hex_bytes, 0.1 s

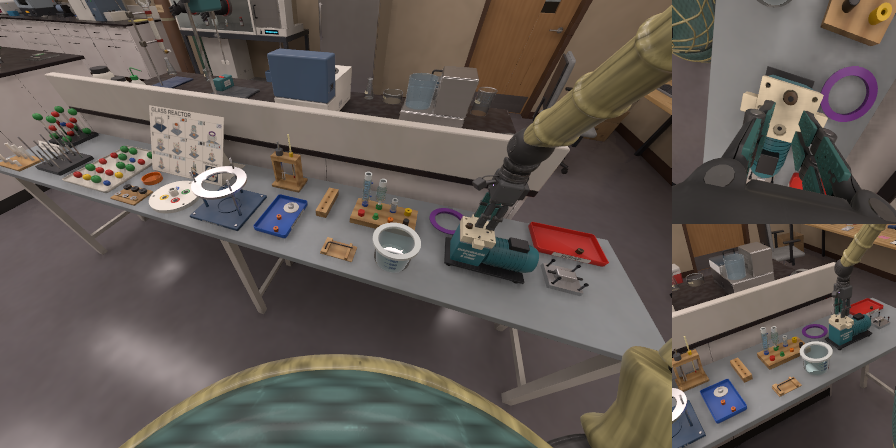R 444 504 512, 0 100 0, 33 0 94, 34. Base. Head 0 46. Camera 695, 0 72 70, 100 0 0

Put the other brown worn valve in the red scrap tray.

86E802825800800800B1A800800800800800
